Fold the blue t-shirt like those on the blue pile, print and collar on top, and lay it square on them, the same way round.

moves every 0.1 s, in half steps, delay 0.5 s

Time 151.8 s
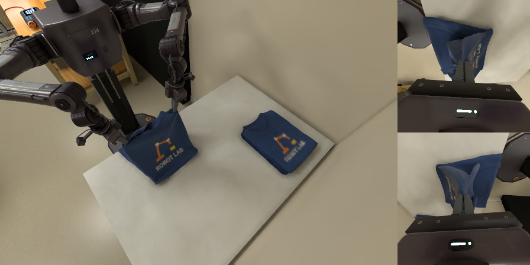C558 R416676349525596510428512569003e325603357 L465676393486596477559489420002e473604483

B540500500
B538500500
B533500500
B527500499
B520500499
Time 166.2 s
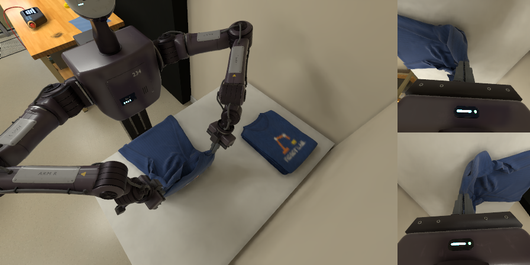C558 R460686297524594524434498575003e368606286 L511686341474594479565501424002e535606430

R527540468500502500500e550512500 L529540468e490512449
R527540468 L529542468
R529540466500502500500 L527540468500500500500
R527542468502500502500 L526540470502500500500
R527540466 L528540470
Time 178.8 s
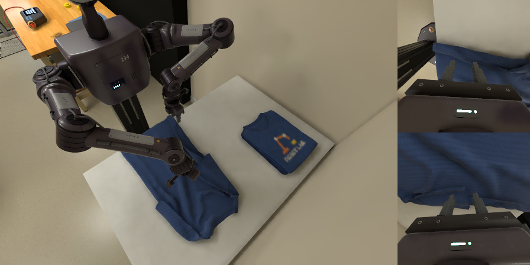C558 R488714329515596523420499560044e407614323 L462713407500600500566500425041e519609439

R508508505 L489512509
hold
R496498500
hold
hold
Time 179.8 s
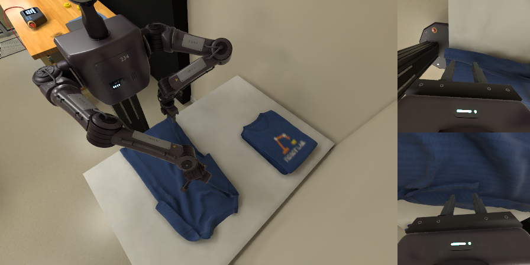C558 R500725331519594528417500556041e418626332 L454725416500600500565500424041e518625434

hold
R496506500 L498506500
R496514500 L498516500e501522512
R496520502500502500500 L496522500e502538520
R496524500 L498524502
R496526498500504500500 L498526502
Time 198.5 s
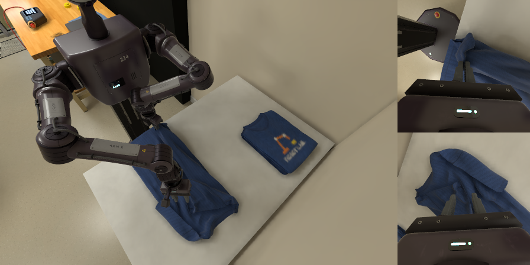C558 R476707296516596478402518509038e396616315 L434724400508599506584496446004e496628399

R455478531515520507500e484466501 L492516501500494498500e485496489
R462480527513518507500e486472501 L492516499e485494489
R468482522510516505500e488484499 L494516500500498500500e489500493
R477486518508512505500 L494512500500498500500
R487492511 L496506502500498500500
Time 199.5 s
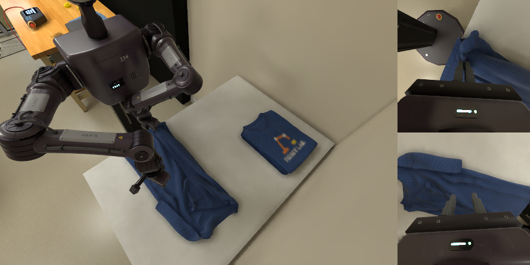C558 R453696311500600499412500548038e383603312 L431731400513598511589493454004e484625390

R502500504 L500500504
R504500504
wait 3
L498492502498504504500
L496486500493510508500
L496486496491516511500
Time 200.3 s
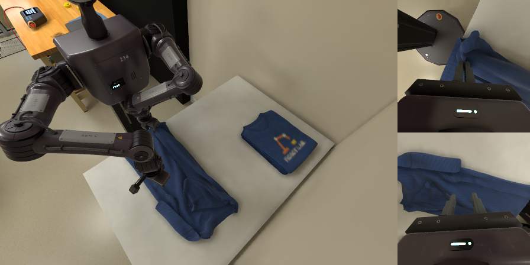C558 R453696311500600500413500548038e383604312 L431731400513599511589494454004e484626390

R500498504 L496486494491520513500
L496488494489522515500
L494494494489524515500
L497500492489522513500
L497506492489518511500
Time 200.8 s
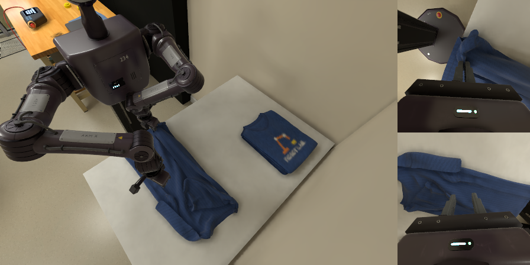C558 R453696311500600500413500548038e383604312 L430729400510599508586496449004e486624391

L496512494489516511500
L496516496491514509500
L496516496493512508500
L498514498494510504513
L496508502
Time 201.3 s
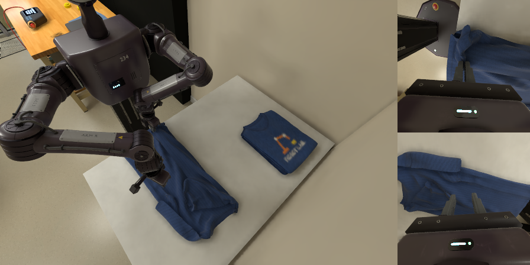C558 R453696311500600500412500548038e383604312 L429728397497600497574500433004e494621397

L494502506500502502520
L493500510
L493500510500500500527
L493500510
L493500510500500500507
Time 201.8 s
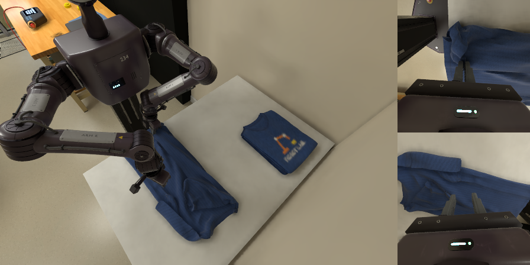C558 R454696311500600500413500548038e383604312 L429732396490599491566499425004e499624401

L493500510e492496495
L493500508500500500508e496498496
L493500508e496500498
L493500508e498504500
L498500506
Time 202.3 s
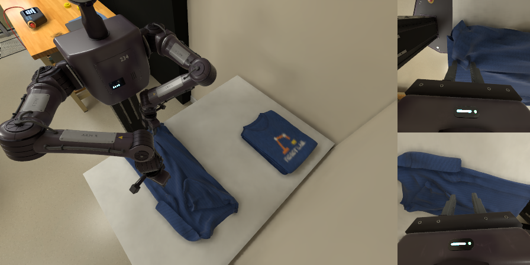C558 R453696311500600500413500548038e383604311 L427732397489599491566500425037e498625401

L500498504
L500486504
L500474502
L504464500
L506456500
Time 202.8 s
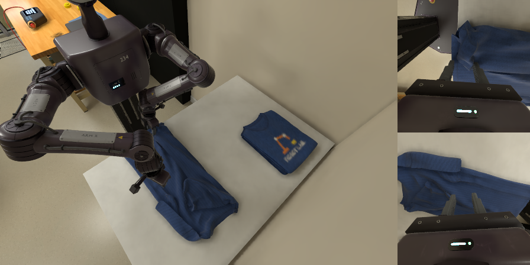C558 R453696311500600500412500548038e383604312 L425733399489599491566500425046e497626399

L508452501
L510450499500500498497e509454513
L514448495e513450519
L521448494502500498500e520450530
L527448490502500498500
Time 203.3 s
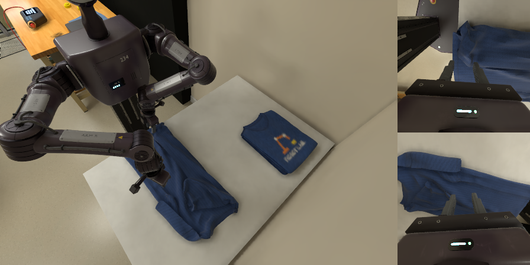C558 R453696311500600500413500548038e383604312 L426726399489599491566500425046e498622400

L533450485
L538452481502500498500
L542454479
L544458477502500498500
L544462477502500498497
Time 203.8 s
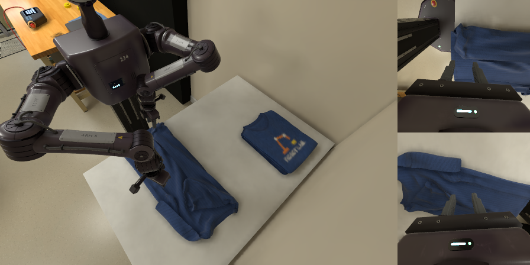C558 R453696311500600500413500548038e383604312 L431712398491599492566500425043e501610405

L542468475500500498500
L540474477500500498500e509480537
L533480483
L527484486500500498500
L515492493
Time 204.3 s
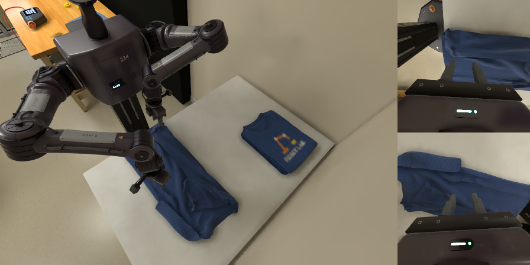C558 R454696311500600500413500548038e383604312 L442700391492599494566500425043e508599419

hold
hold
L498498502
hold
hold
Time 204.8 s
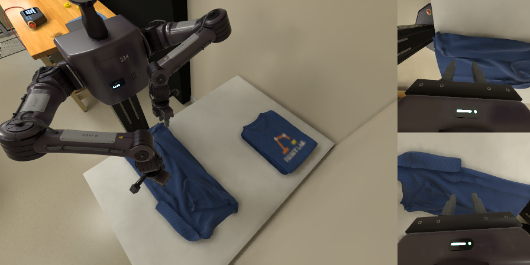C558 R454696311500600500412500548038e383604312 L452694386493600494566500425040e511594428

hold
R500508496
R501516488500502500500
R501526482500504500500
R504530478500504500500
R504536476500504500500
R504540474500504500500
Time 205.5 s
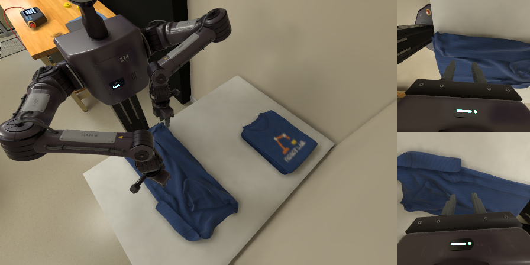C558 R454696311500600500413500548038e383604312 L452694386493600494566500425040e511594429

R504542472498504500500
R506542470498506500500
R504542470
R504540472500504498500
R504536474500506498500
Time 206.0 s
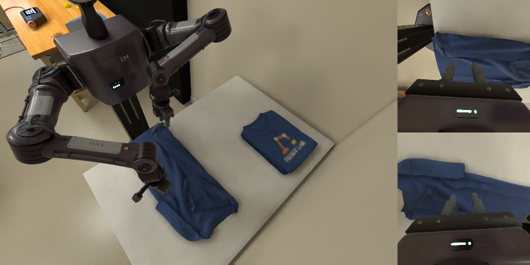C558 R455705305500600500414500551038e385608311 L452694386493600494566500425040e511594429

R504532478
R503526482498502500500
R503518488498502500500
R500508494
hold
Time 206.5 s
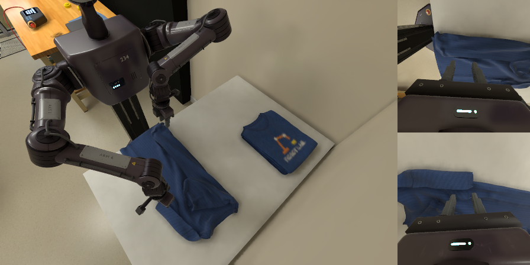C558 R457717296500600500417500555038e390616312 L452694386493600494566500425040e511594429

R498498502
hold
hold
hold
hold
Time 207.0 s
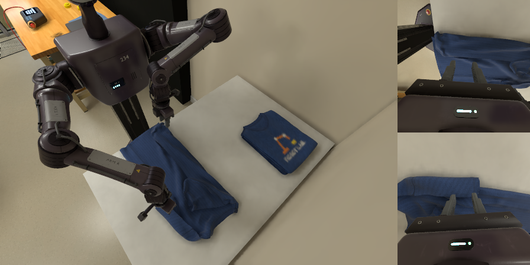C558 R458723292500600500418500557038e393620313 L452694386493600494566500425040e511594429

R496498502
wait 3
R500506502500502500500
R500516502
R500524504500504500500
R500528504500504500500
R500530504500504500500e517520509
R500530504500504500500e519520510
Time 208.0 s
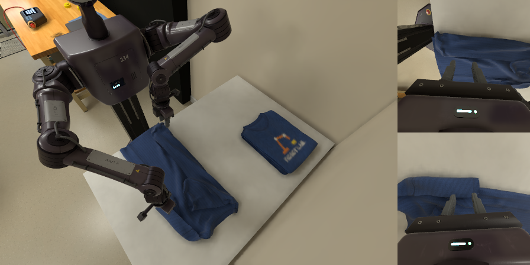C558 R457722292500600500418500557038e393620313 L452694386493600494566500425040e511594429

R498524502500504500500e513518509
R500518502
hold
R498504502498500500503
R498500502498502500497
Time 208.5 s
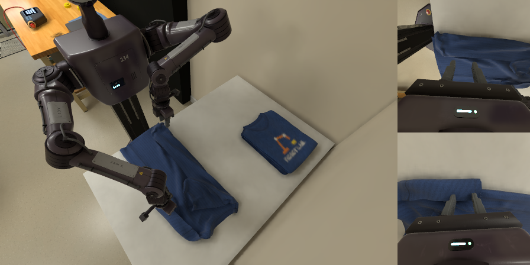C558 R458729293500600500420500560038e395624314 L452694386493600494566500425040e511594429

hold
hold
hold
hold
hold
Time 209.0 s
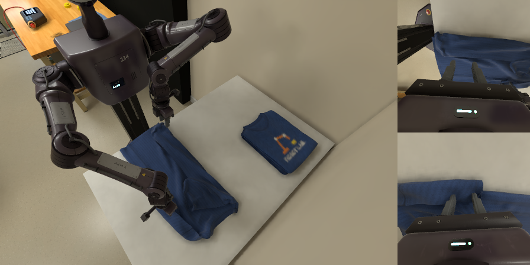C558 R458734293500600500421500561038e396627315 L452694386493600494566500425040e511594429

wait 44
R496500502500498500495
hold
hold
hold
hold
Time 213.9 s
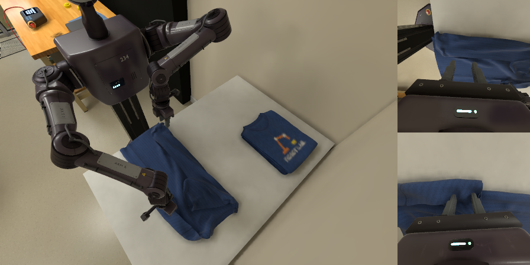C558 R458734293500600499421500562035e396627315 L452694386493600494566500425040e511594429

R498500502500500500497
hold
hold
R498500502502500500497
hold
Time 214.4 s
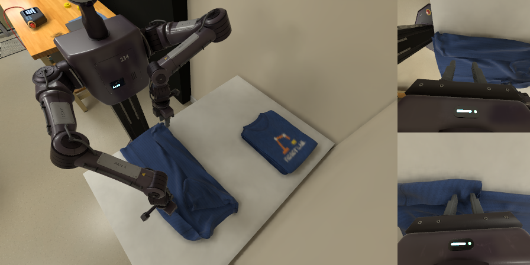C558 R458734293500600499421500561031e396627315 L452694386493600494566500425040e511594429

hold
R496500502
R496500502498500500495
hold
hold
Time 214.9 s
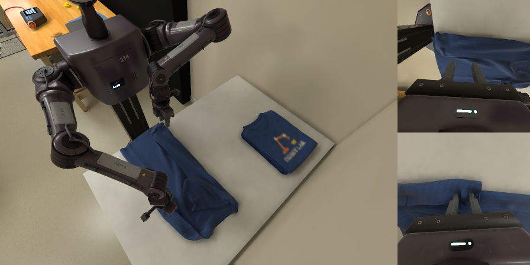C558 R458734293500600500421500561025e396627315 L452694386493600494566500425040e511594429

hold
R498500502502500500495
hold
R496500502500500500497
hold
R498500502500500500493
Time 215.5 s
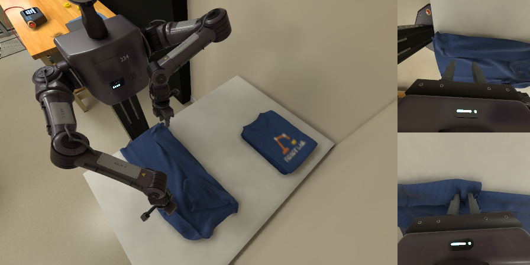C558 R458734293500600499421500561020e396627315 L452694386493600494566500425040e511594429

R498500502500500500493
hold
hold
hold
R498500502500500500490
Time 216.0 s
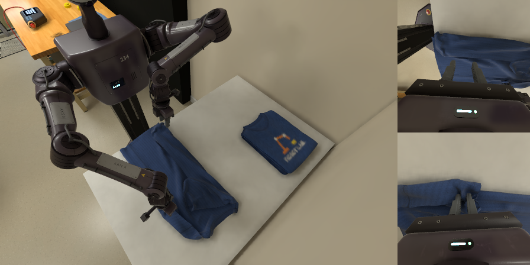C558 R458734293500600500421500561007e396627315 L452694386493600494566500425040e511594429

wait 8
R500494500498502500500
R504486498498504498500
R506480494498506498500
R506478494498506498500
R508474495498506498500
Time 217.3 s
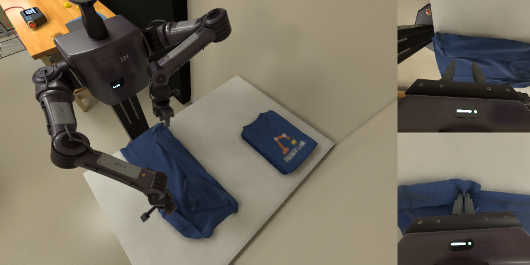C558 R458734293500600500421500561005e396627315 L452694386493600494566500425040e511594429

R508470495496508498500
R511468493496508498500
R511468493498508496500
R513464491498510496500
R513462489496510498500
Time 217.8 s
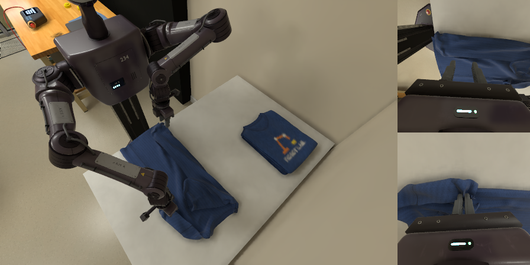C558 R460729291501600499424502565005e396625315 L452694386493600494566500425040e511594429

R515462489496510498500
R517462491496512496500
R519458489497518492500
R521454488499524490500
R525450490499530486500
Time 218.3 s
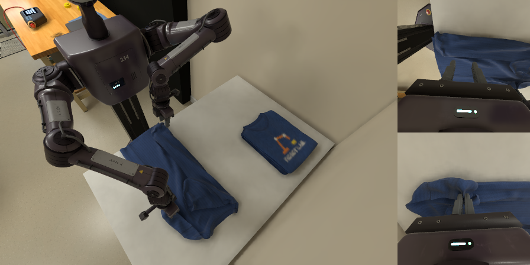C558 R463721289504600496429505571005e395622315 L452694386493600494566500425040e511594429

R529448490499532484500
R531448490499534484500e502484502
R531450492501534484500
R532460499501534484500
R530472498499534484500
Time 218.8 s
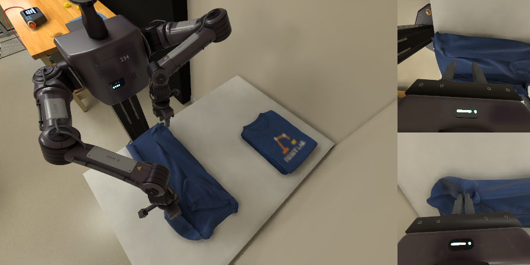C558 R469709285509599493443511581005e396618315 L452694386493600494566500425040e511594429

R528486502501528486500
R524496504501520486500
R526504506501516488500
R525508508503516488500
R527512512503514488500
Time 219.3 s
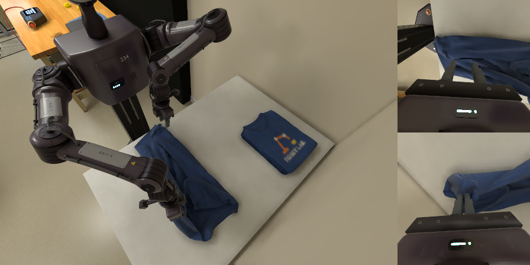C558 R478697283521597488474517595005e394614314 L452694386493600494566500425040e511594429

R527514514503512488500
R527518516503514490500
R527522514501514490500
R525528516501512490500
R525530518503512488500
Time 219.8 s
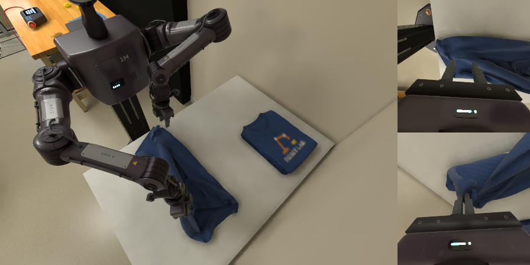C558 R486698284530594485494517598005e394617314 L452694386493600494566500425040e511594429

R525534520503512490500
R523538520501512490500
R523538520501512490500
R521540520503510492500
R519540520501508492500e523524516
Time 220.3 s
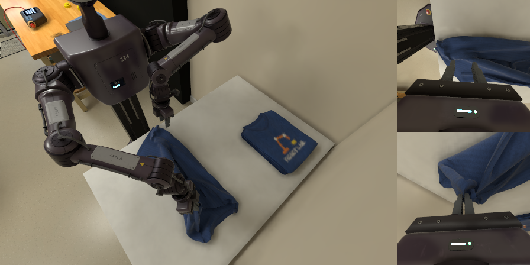C558 R494704288537592483507515599005e397623315 L452694386493600494566500425040e511594429

R517540519501508492500
R515538519500508494500
R511536515500508494500
R511532513500506494500
R507526513502506496500
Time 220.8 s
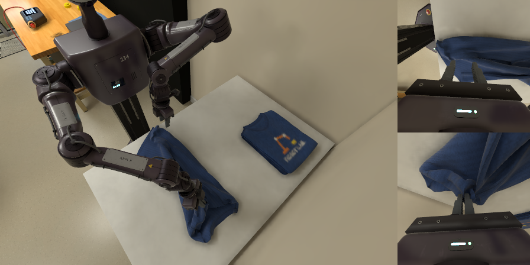C558 R501716293542589481519512598004e400631318 L452694386493600494566500425040e511594429

R503514508
hold
hold
hold
hold
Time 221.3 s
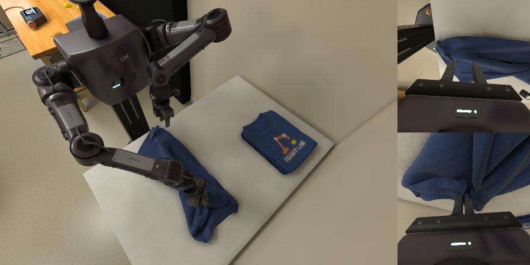C558 R505726297545587479526510596004e403638321 L452694386493600494566500425040e511594429

hold
R496498500
hold
hold
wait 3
R494494502500498502500
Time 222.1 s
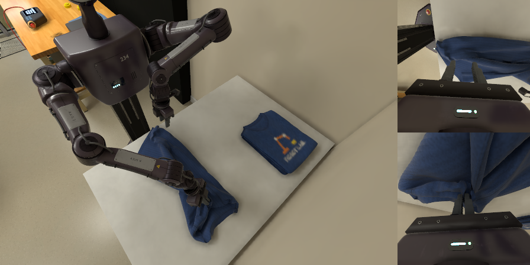C558 R505727297545587479527509596004e403639322 L452694386493600494566500425040e511594429

R490490501498494502500
R486488501498492504500
R484490501500492506500
R482488501499492508500
R480486500497490508500
R480484500497488508500
R476486500497488508500
R476486500497488508500
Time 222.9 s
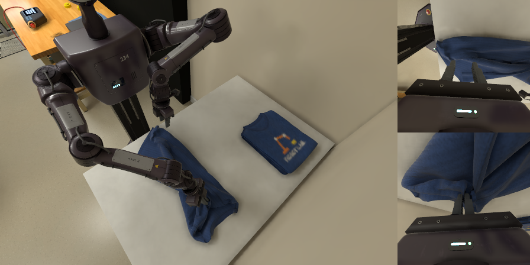C558 R503726297544587480522511597004e402638321 L452694386493600494566500425040e511594429

R474486500497486510500
R474486502497484510500
R472486500495486510500
R468488500495484512500
R468490500497484512500
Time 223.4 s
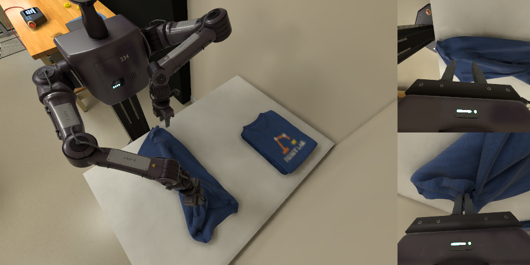C558 R499723297540590482511514598004e400634319 L452694386493600494566500425040e511594429

R468490498497484512500
R464492497497482512500e502480496
R464494499497482512500
R462498499497482512500
R458500499497480512500
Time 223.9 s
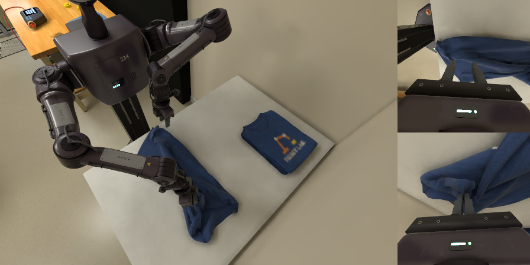C558 R491719297533593485494518598004e398629316 L452694386493600494566500425040e511594429

R454502496499480512500
R450504496499480510500
R448506496499480510500
R448508496499480512500
R448508496499480512500
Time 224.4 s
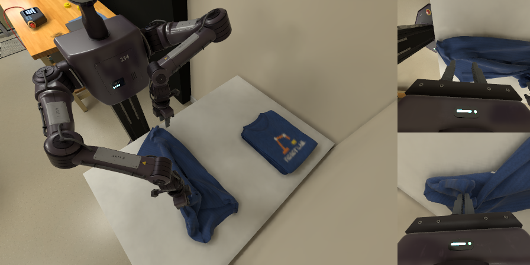C558 R481718296525596487476519595004e395624314 L452694386493600494566500425040e511594429

R450506496499480510500
R456506495499480510500
R462508497499480510500
R470508500499480510500
R480506500499482510500
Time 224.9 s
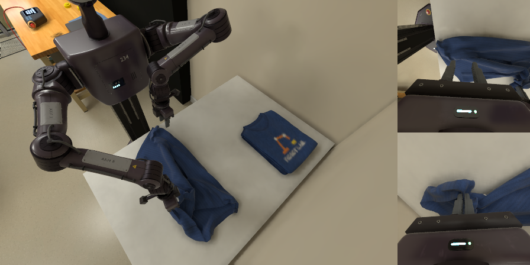C558 R468720294517598490456517588004e389622311 L452694386493600494566500425040e511594429

R490504503499484508500
R501504510500490506500
R511504517502494504500e529502510
R516504521502496502500e531498512
R520502522500496500500e527502510
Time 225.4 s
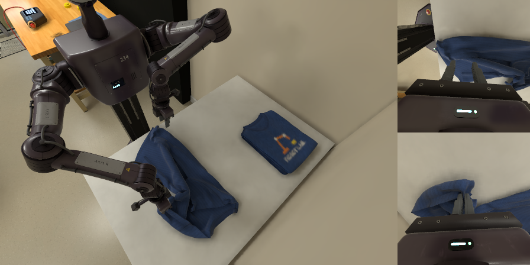C558 R458722293509599492439512578004e384621310 L452694386493600494566500425040e511594429

R518504521
R515506519500498500500
R513510515
R513510513
R511512511
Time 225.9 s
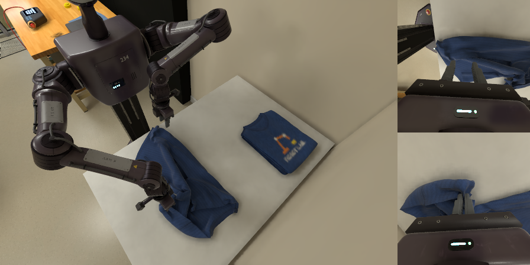C558 R460724296506600493433509573004e390620312 L452694386493600494566500425040e511594429

R511510511
R509510509
R509510509
R507510509
R506508504
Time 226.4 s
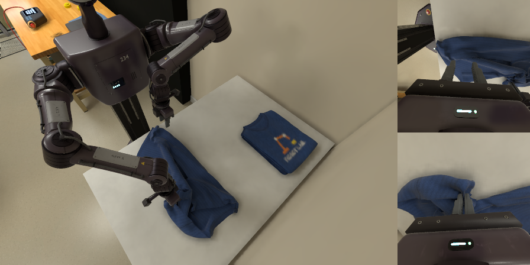C558 R464727300506600493432509573004e394622314 L452694386493600494566500425040e511594429

hold
R500500504
hold
hold
L489502491500500500503
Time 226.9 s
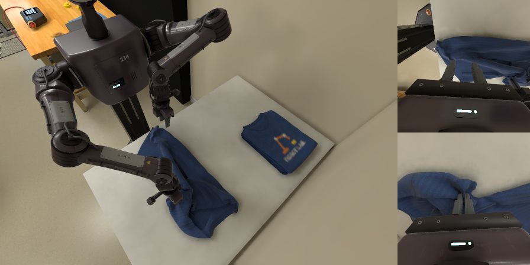C558 R467730302506600493432509573004e398625316 L452694386493600494566500425040e511594429

L477504480498500500506
L470506474498500502500
L464508469496500502510
L460512467496500502500
L457514463496500504505e476510454
L455518460494500504500
